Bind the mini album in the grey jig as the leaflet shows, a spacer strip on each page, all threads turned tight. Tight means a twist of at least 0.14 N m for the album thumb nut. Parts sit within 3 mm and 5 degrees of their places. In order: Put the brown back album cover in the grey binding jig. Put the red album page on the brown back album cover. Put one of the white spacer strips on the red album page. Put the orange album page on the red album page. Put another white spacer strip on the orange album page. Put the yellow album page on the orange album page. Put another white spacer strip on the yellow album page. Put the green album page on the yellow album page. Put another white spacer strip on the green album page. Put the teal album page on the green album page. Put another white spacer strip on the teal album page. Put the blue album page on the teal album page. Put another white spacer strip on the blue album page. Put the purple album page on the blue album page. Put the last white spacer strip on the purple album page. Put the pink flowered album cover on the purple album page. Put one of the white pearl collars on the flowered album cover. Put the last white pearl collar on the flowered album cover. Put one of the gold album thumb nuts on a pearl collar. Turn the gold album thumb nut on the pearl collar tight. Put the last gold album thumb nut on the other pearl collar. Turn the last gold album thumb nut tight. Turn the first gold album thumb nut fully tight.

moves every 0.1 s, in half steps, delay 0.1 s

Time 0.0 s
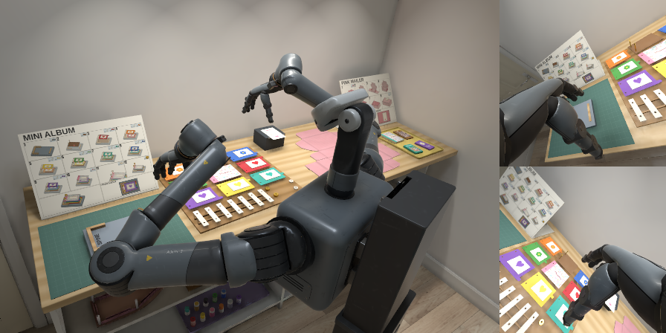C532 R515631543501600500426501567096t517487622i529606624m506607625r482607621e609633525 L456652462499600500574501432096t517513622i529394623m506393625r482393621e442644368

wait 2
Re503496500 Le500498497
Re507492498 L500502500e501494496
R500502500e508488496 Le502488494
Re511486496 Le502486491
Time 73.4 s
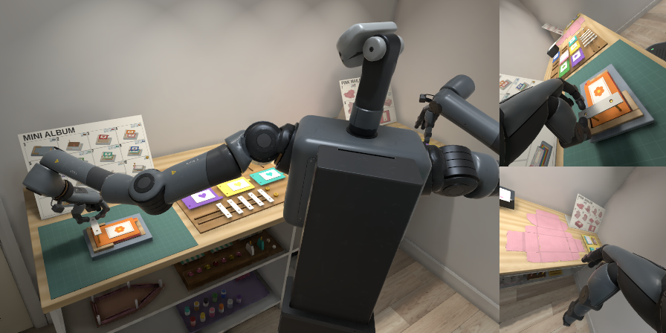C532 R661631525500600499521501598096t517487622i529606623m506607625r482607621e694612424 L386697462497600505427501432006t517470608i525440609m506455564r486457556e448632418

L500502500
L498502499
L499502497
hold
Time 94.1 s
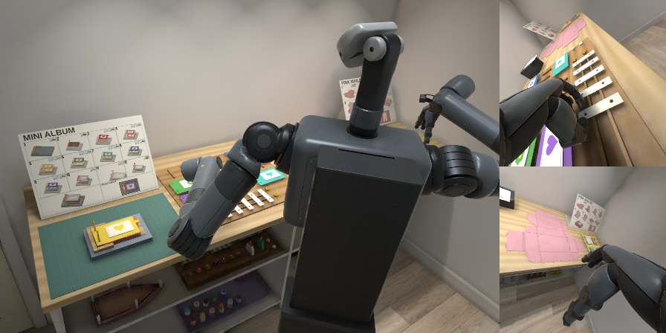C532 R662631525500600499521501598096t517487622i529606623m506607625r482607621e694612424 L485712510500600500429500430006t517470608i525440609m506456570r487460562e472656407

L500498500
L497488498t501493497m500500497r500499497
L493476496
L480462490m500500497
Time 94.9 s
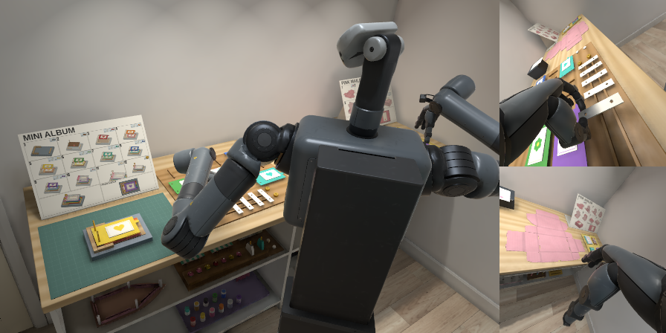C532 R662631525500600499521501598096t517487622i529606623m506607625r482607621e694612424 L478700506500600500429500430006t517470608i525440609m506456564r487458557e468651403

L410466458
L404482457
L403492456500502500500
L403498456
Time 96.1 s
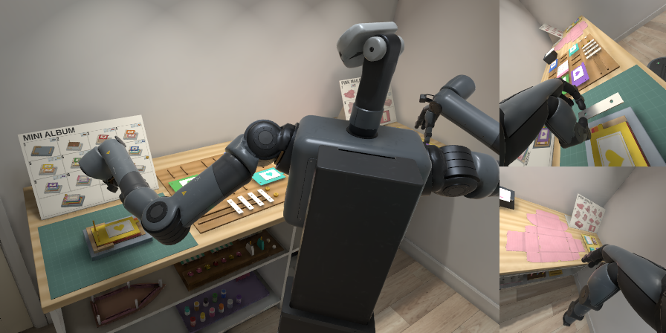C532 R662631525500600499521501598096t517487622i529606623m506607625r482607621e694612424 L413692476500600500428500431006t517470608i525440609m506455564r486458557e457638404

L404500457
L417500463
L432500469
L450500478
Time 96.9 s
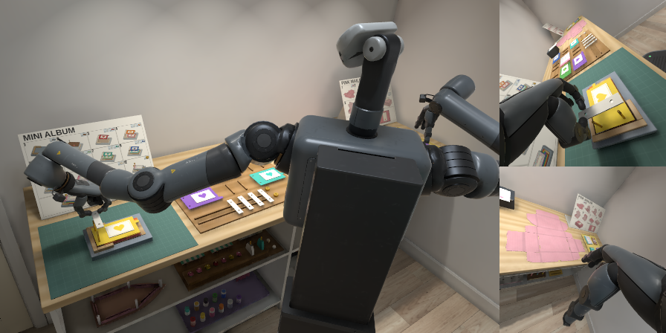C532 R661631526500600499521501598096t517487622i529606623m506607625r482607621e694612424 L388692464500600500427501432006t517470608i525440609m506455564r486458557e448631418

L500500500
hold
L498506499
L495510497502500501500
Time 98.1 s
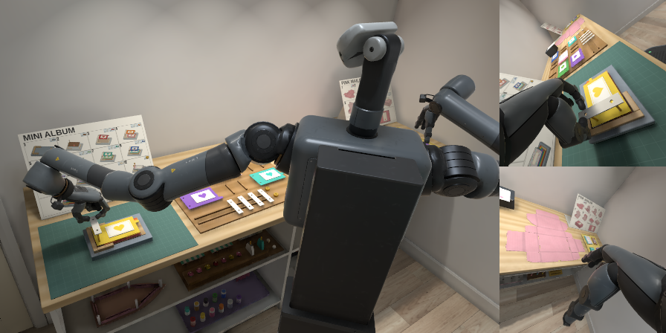C532 R662631525500600499521501598096t517487622i529606623m506607625r482607621e694612424 L386697463499600502427501432006t517470608i525440609m506455564r486458557e447632421

L498502496
hold
L501502498
L503502499
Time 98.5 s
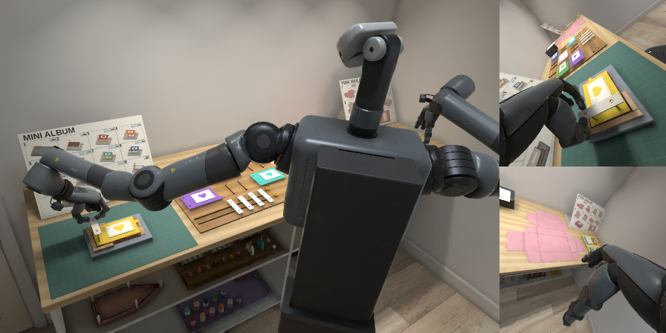C532 R662631525500600499521501598096t517487622i529606623m506607625r482607621e694612424 L386697463499600502427501432006t517470608i525440609m506455564r486458557e447632421

L502504501
L499506502
L499506502
L500502500
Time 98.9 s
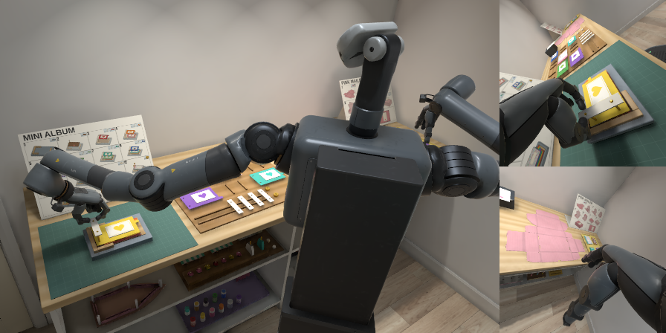C532 R662631525500600499521501598096t517487622i529606623m506607625r482607621e694612424 L386698463499600502427501432006t517470608i525440609m506455564r486458557e447632422

hold
hold
hold
L500508500
L500516500
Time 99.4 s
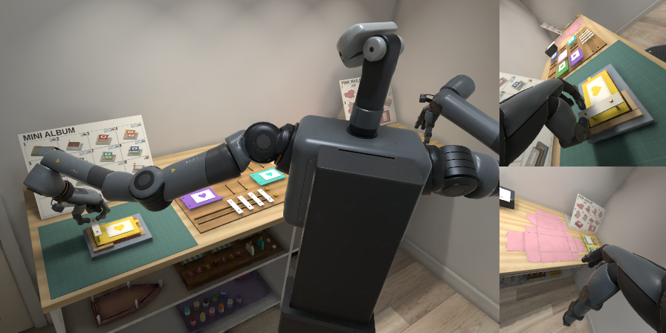C532 R662631525500600499521501598096t517487622i529606623m506607625r482607621e694612424 L386698463499600502427501432006t517470608i525440609m506455564r486458557e447632422

L500524500
L499528502
L500528500
L500524500
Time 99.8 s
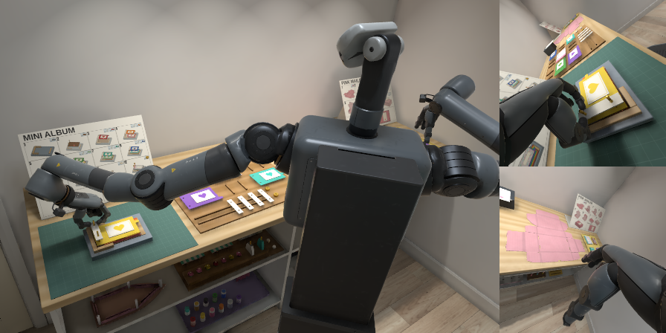C532 R661631525500600499521501598096t517487622i529606623m506607625r482607621e694612424 L386703463499600502426500432006t517470608i525440609m506455564r486458557e447633425

L498518499
L500510500t501495498i500505498
L500504500t500498499i500502499
Lt500501500i500499500
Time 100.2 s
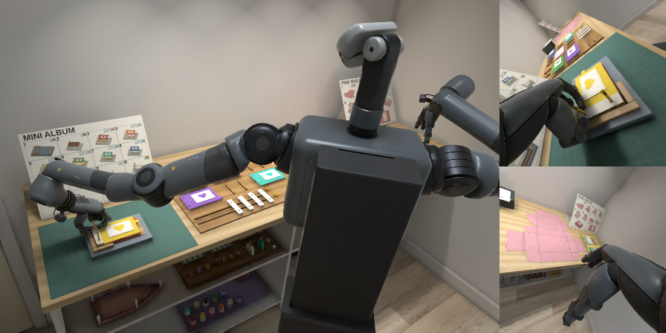C532 R661631525500600499521501598096t517487622i529606623m506607625r482607621e694612424 L386707463499600502426500432006t517470608i525440609m506455564r486458557e447634428

Lt500502500i500498500
Lt500503500i500497500
Lt500504500i500494500m500501504r500501503
Lt500502500m500501507r500501505
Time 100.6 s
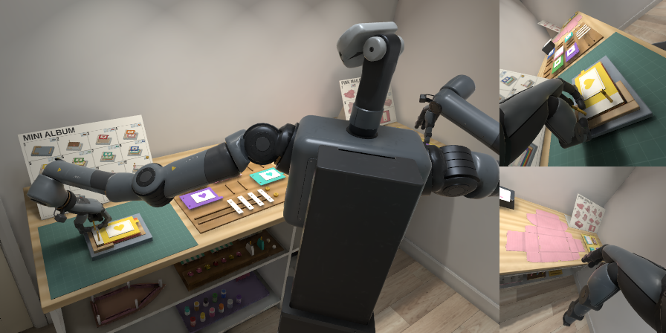C532 R662631525500600499521501598096t517487622i529606623m506607625r482607621e694612424 L386707463499600502426500432009t517472608i525439609m506455564r486458557e447634428

Lm500501507r500501505
Lm500500506r500501506
Lm500500504r500501505
Lm500500503
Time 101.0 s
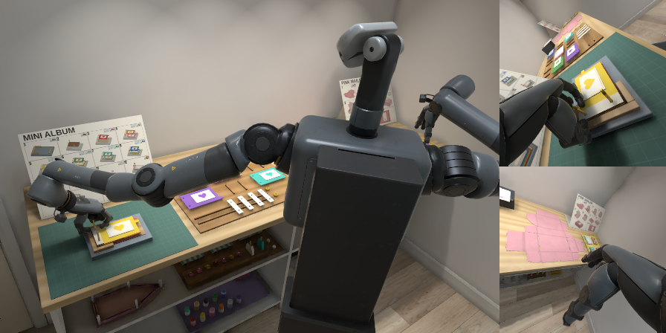C532 R662631525500600499521501598096t517487622i529606623m506607625r482607621e694612424 L386707463499600502426500432012t517474608i526434609m506456572r487459564e447634428

Lr500500502
Lm500500501
L500498500
L500484500
L502468501
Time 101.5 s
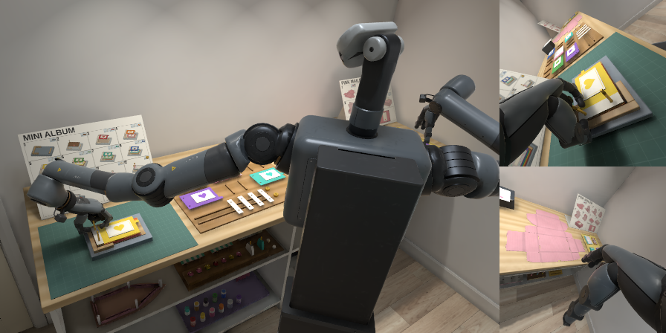C532 R662631525500600499521501598096t517487622i529606623m506607625r482607621e694612424 L386707463499600502426500432012t517474608i526434609m506457574r487460566e447634428

L506450501
L513440506t500502500i500497500
L532448520500498500500t500508502i501492500e513498442
L553466536500494500500t500511502i501487502
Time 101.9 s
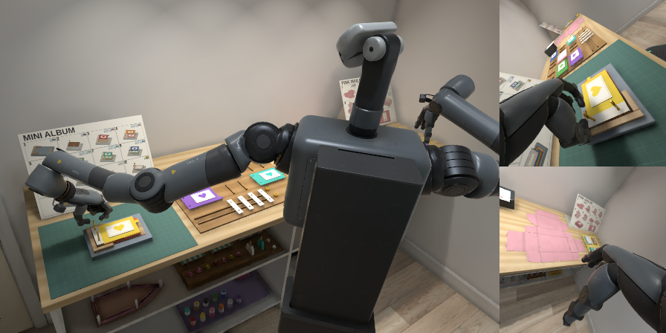C532 R661631525500600499521501598096t517487622i529606623m506607625r482607621e694612424 L388696464498600502427500432014t517475608i526432609m506457575r487460566e449633416

L567488547500482500500t500514506i501486506
L572504554501468498500
L573510560501462498500t500506504
L572512562501462498500
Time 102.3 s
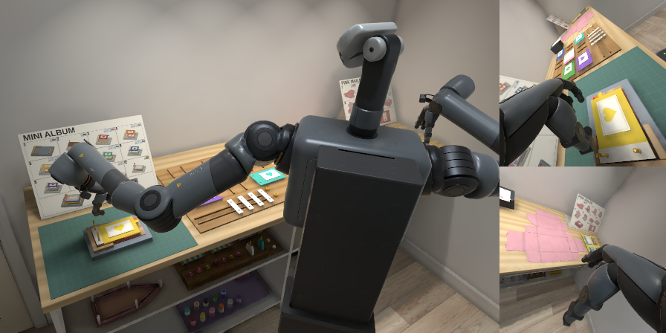C532 R662631525500600499521501598096t517487622i529606623m506607625r482607621e694612424 L400694473498600502436500423035t517488613i527418615m506457575r487460566e455638407

L572512562501464498500
L572514562498464499500
L571514561498462499500
L569514560501462498500
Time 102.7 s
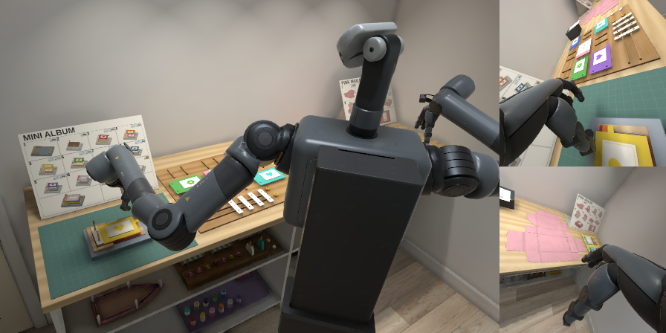C532 R662631525500600499521501598096t517487622i529606623m506607625r482607621e694612424 L416696487498600500460499408038t517491615i527417615m506457575r487460566e464644401

L571514561501462498500
L572514562500462500500
L571512561500462500500
L569512560500462500500e542548524
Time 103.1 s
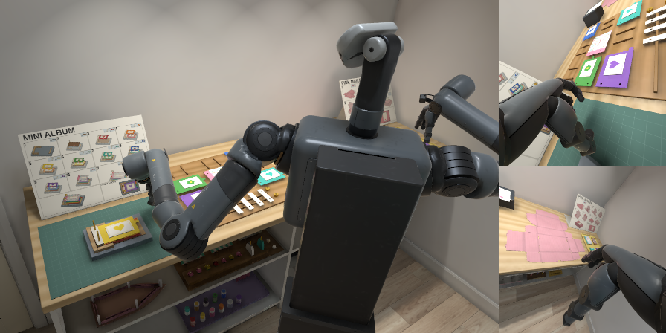C532 R662631525500600499521501598096t517487622i529606623m506607625r482607621e694612424 L432699501498600500488499401038t517491615i527417615m506457575r487460566e470651400

L571514561501462498500
L570514562500462500500
L564514564500462500500
L556512568500462500500
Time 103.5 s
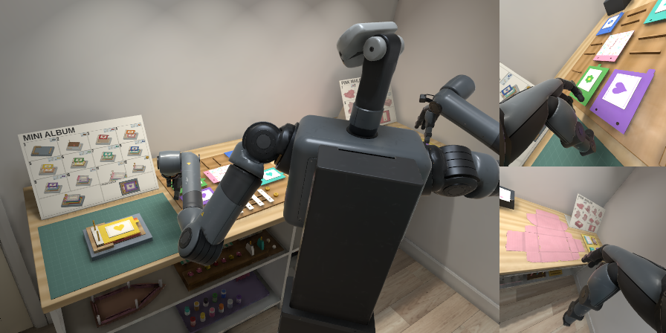C532 R662631525500600499521501598096t517487622i529606623m506607625r482607621e694612424 L448701515499600499516500401038t517491615i527417615m506457575r487460566e480662407

L533512575500462500500
L509510581500462500500
L488508575500462500500
L475504562500462500500
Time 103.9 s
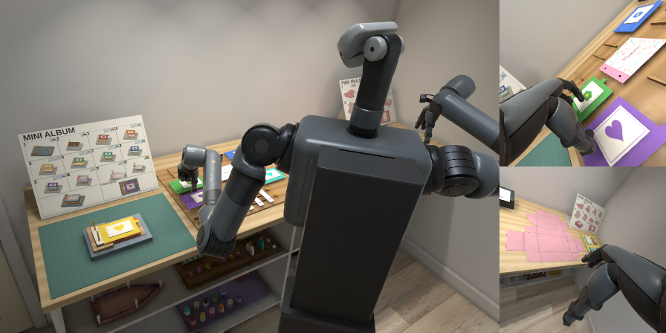C532 R662631525500600499521501598096t517487622i529606623m506607625r482607621e694612424 L456703532500600500543500410038t517491615i527417615m506457575r487460566e487671424

L474502545502462501500
L482502529502466501500
L492500514500478500500
hold
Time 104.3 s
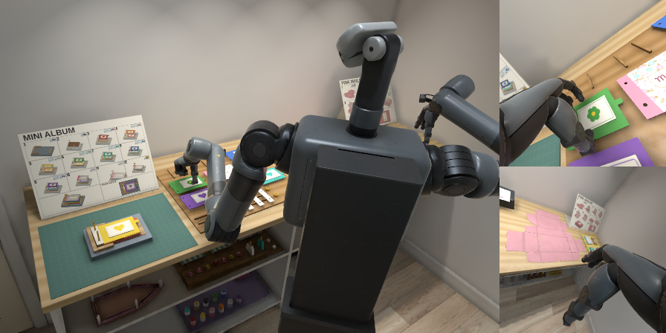C532 R661631526500600499521501598096t517487622i529606623m506607625r482607621e694612424 L451704543501600500566500425038t517491615i527417615m506457575r487460566e491674438

hold
hold
L500500500
L500502500
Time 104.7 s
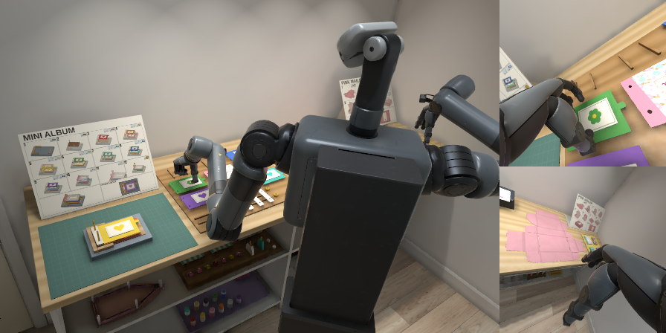C532 R661631525500600499521501598096t517487622i529606623m506607625r482607621e694612424 L451704543501600500569499428038t517491615i527417615m506457575r487460566e491674440

L500508500502504501500
L501516498
L501526498500504500500
L501530498
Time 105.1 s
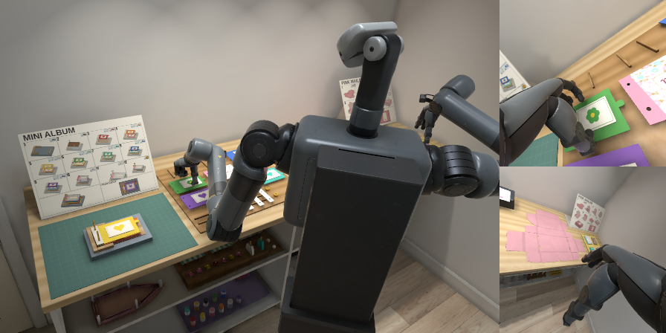C532 R662631525500600499521501598096t517487622i529606623m506607625r482607621e694612424 L451706543500600501567500426038t517491615i527417615m506457575r487460566e491674439

L501524498500502500500
L501516498
Lt501494494i500506494
hold
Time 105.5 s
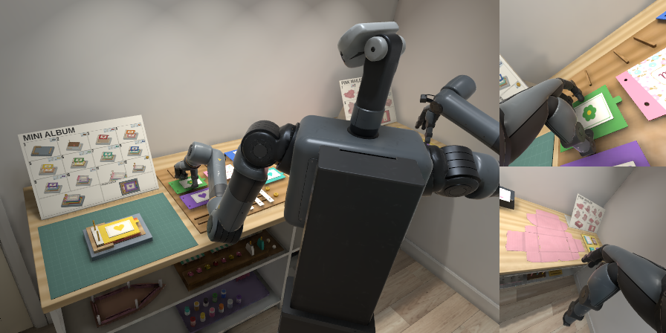C532 R662631525500600500521501598096t517487622i529606623m506607625r482607621e694612424 L451709543500600501566501425037t517490614i527416615m506457575r487460566e492674438

Li500505495
Lt500498499i500499502
Lt500498501i500503501
Lt500497501i500505500m500500498r500500498
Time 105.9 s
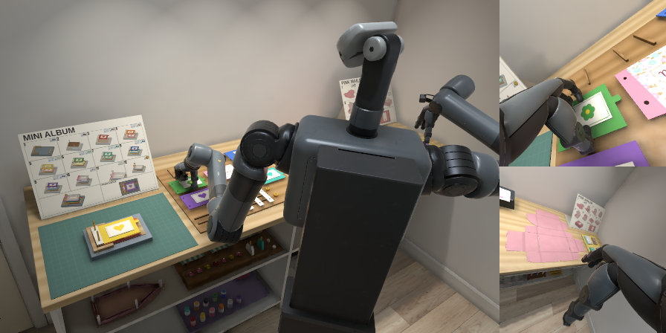C532 R662631525500600499521501598096t517487622i529606623m506607625r482607621e694612424 L451710543500600501566500425031t518486609i527421610m506457575r487460566e492674438

Lm500500497r500500497
Lm500500497
Lt500497500m500500497r500500497
Lm500500497r500500497
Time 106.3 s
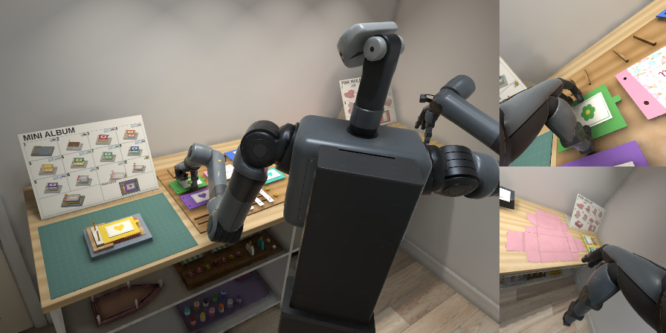C532 R662631525500600499521501598096t517487622i529606623m506607625r482607621e694612424 L451710543500600501566501425030t517486609i527422610m506456572r487460564e492674438

Lm500500497
L498500499
L499488497
L501468494
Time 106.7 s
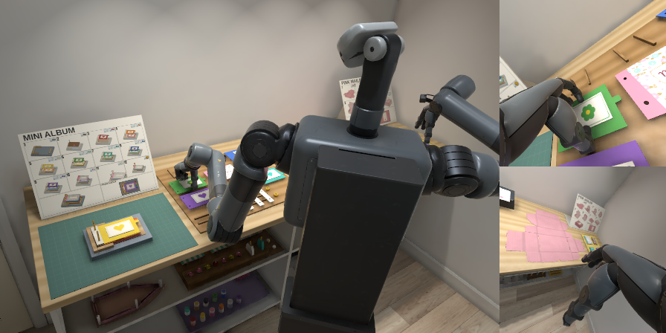C532 R662631525500600499521501598096t517487622i529606623m506607625r482607621e694612424 L451710543500600500566500425030t517486610i527422610m506456568r487460561e492674438

L506446487t501496499m500499499r500499499
L514434473
L523428455t501494499i500505498m500499498r500499498
L522442434497502501500i500506498m500500497r500499498
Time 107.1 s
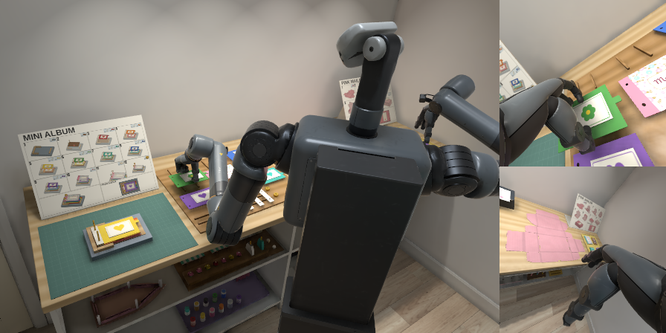C532 R662631526500600499521501598096t517487622i529606623m506607625r482607621e694612424 L453698538500600501566501425030t517486609i527422610m506455567r487459560e492674436

L511470415e488486417
L486492409m500500498r500499498e483478402
L455498410e490476414
L433500418e492476429
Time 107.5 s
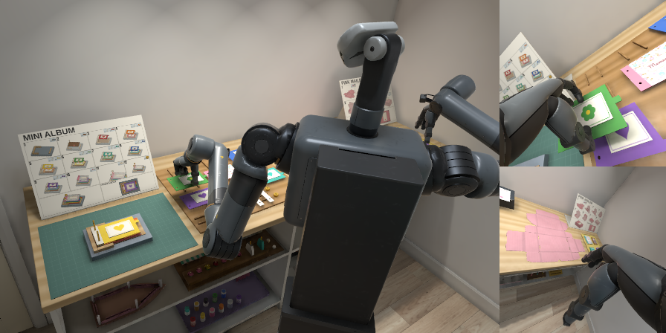C532 R662631525500600499521501598096t517487622i529606623m506607625r482607621e694612424 L453692520500600500566500425031t517486610i527422610m506455564r486457558e491671420

L428498427500502500500
L424498429
L424498429
L423498426
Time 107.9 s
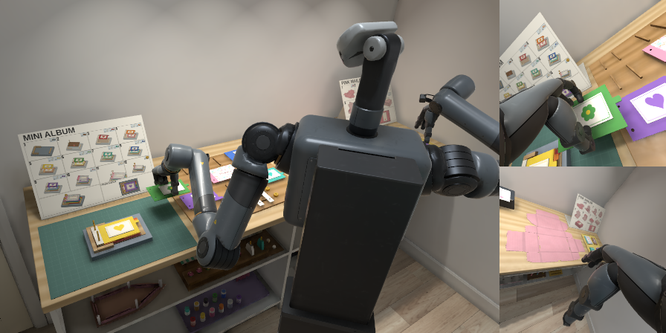C532 R662631526500600499521501598096t517487622i529606623m506607625r482607621e694612424 L435692502500600500565500424031t517486610i527422610m506455564r486457557e489664404

L423498426
L424498429
L424498429
L422498428e491480476
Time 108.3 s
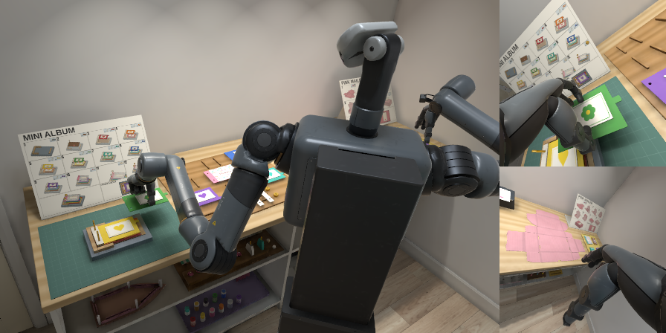C532 R662631525500600499521501598096t517487622i529606623m506607625r482607621e694612424 L420692488500600500566500424031t517486610i527422610m506455564r486457557e487660398

L424498429e488480481
L430498435502502501500e484478481
L441498444
L455498458
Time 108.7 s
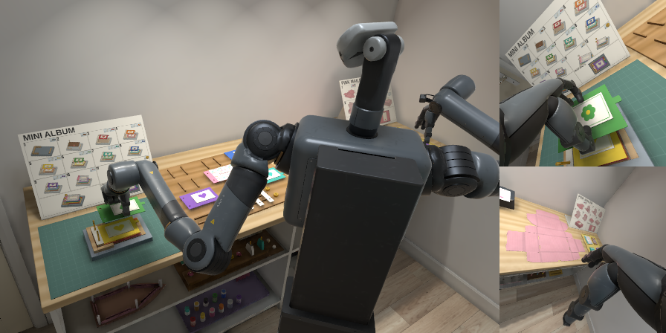C532 R661631525500600499521501598096t517487622i529606623m506607625r482607621e694612424 L404692472500600501565500424031t517486610i527422610m506455564r486457557e484655393

L469498471499500502500
L482500484
L494500491
hold
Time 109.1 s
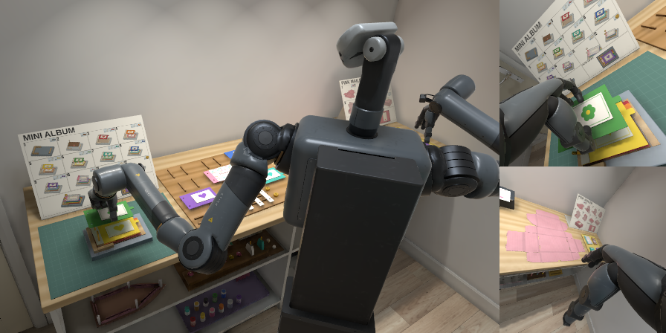C532 R662631525500600499521501598096t517487622i529606623m506607625r482607621e694612424 L398692467500600500565500424031t517486610i527422610m506455564r486457557e482652391

hold
L500500500
L503502499
L510504495
L518508490
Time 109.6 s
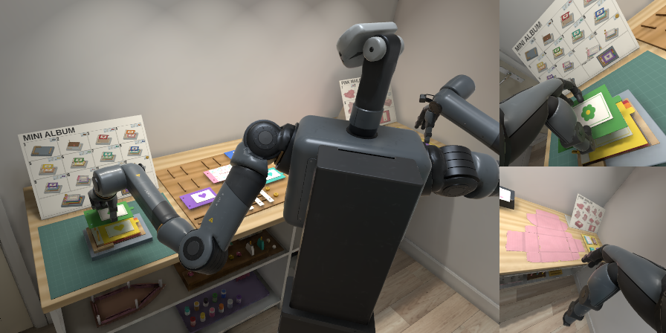C532 R661631525500600499521501598096t517487622i529606623m506607625r482607621e694612424 L399693466500600500565500424031t517486610i527422610m506455564r486457557e482652391

L525514487
L523514486
L512510491
L502508497
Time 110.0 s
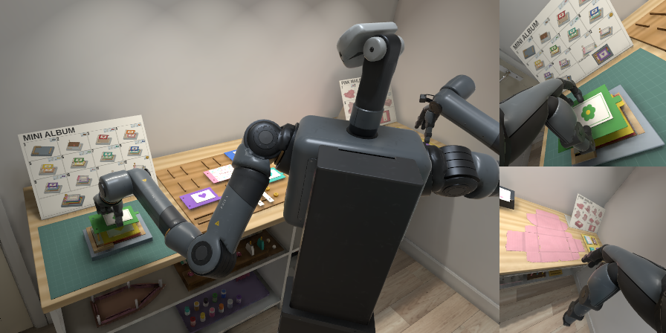C532 R662631525500600499521501598096t517487622i529606623m506607625r482607621e694612424 L403695464500600500565500424031t517486610i527422610m506455564r486457557e487653388

L497506501
L497504501
L500502500
hold
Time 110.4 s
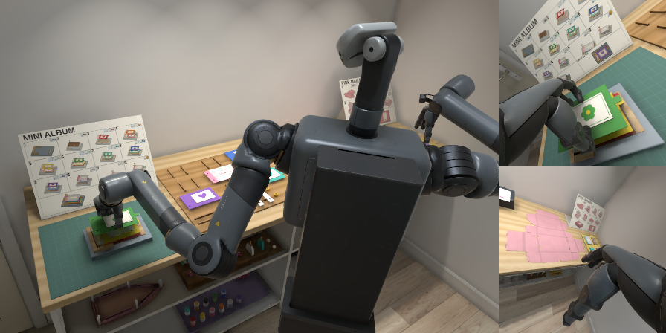C532 R661631525500600499521501598096t517487622i529606623m506607625r482607621e694612424 L403696464500600500565500424031t517486610i527422610m506455564r486457557e487653388

L503502499
L502502501
L499502502
L497504501
L500506500
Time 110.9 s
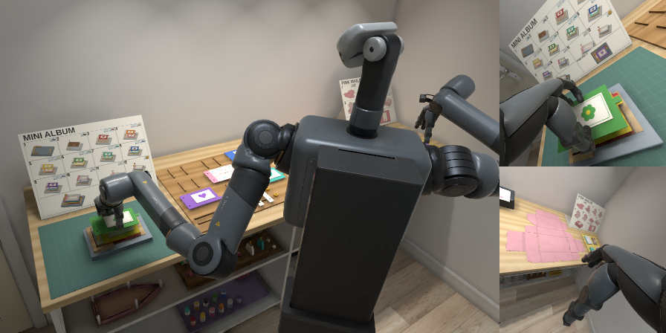C532 R662631525500600499521501598096t517487622i529606623m506607625r482607621e694612424 L403697464500600500565500424031t517486610i527422610m506455564r486457557e488653389

L500506500
hold
hold
hold
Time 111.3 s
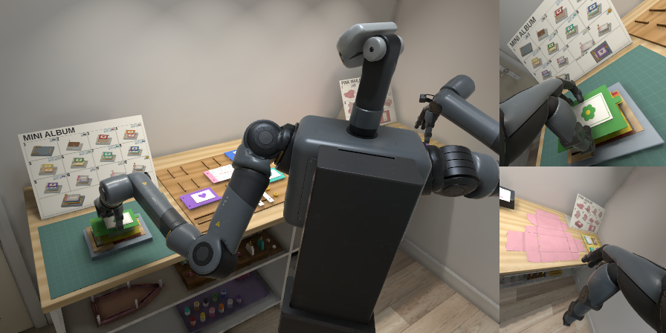C532 R662631525500600499521501598096t517487622i529606623m506607625r482607621e694612424 L403698464500600500565500424031t517486610i527422610m506455564r486457557e488654389

L501510498
L501520498
L500528500
L498532499
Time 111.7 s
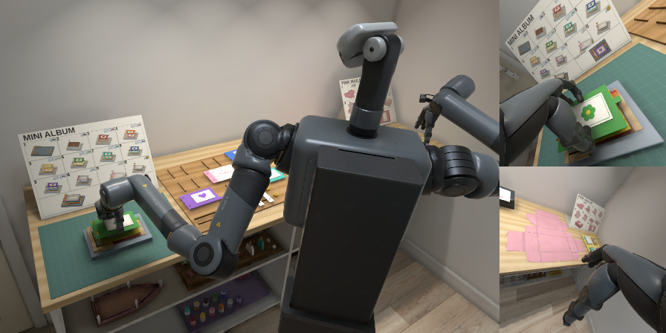C532 R662631525500600499521501598096t517487622i529606623m506607625r482607621e694612424 L403701464500600500565500424031t517486610i527422610m506455564r486457557e488654389

L498526499
L500516500t501495499i499505499m500500499
Lt500498500i500502500m500500499
L500502500t500501501i500499501m500500501
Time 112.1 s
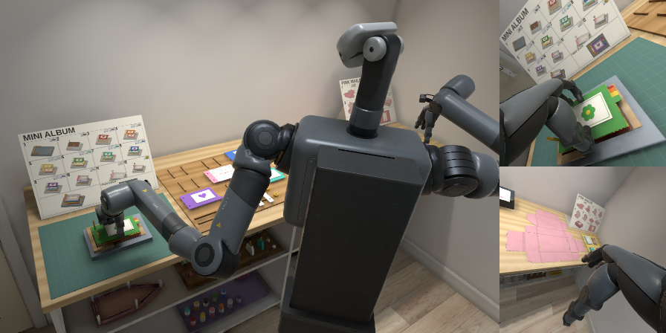C532 R662631525500600499521501598096t517487622i529606623m506607625r482607621e694612424 L403706464500600500565500424031t517486609i527422610m506455563r486457557e489655390

Lt500502502i500498502m500500501
Lt500502502i500498502
Lt500501502i500499502
Lt500501502
hold
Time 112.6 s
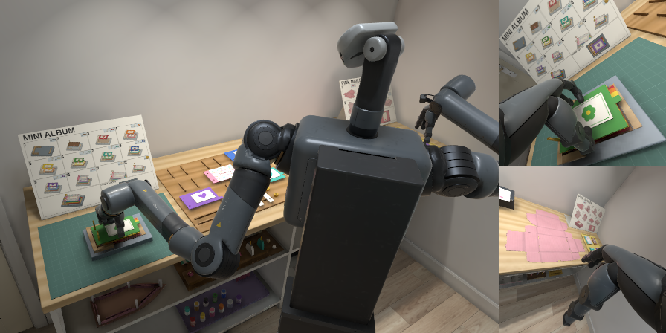C532 R662631525500600499521501598096t517487622i529606623m506607625r482607621e694612424 L403705464500600500565500424032t517487611i527420613m506455564r486457557e489655390

Lt500502502i500499501
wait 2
Lt500502501
hold
L501504498
